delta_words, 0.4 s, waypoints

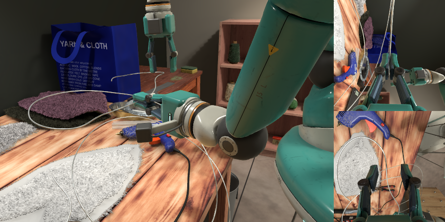R -14 168 743, 6 100 -3, 96 -6 -28, 44. L -56 188 531, -69 1 72, 1 -100 2, 1. Camera 446, -1 37 93, 100 2 0

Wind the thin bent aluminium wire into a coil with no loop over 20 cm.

R right 2 down 23 away 4 ccw 1 L right 0 close 1
